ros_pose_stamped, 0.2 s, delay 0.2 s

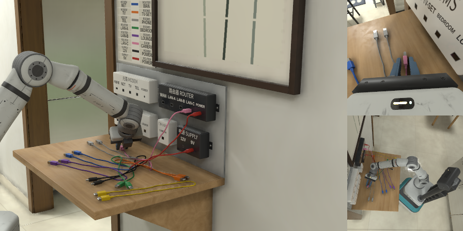R 457 489 19, -26 69 -67, 93 37 2, 22. Base. Camera 754 -1305 564, -6 97 -23, 100 6 0
pose: {position: {x: 0.4565, y: 0.4889, z: 0.0190}, orientation: {x: -0.512, y: -0.758, z: -0.233, w: 0.331}}
gripper: {position: 0.0216}
base: {forward: 0.0000, left: 0.0000, turn_left: 0.000}

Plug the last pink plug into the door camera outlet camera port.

pose: {position: {x: 0.4567, y: 0.4884, z: 0.0224}, orientation: {x: -0.512, y: -0.758, z: -0.233, w: 0.331}}
gripper: {position: 0.0000}
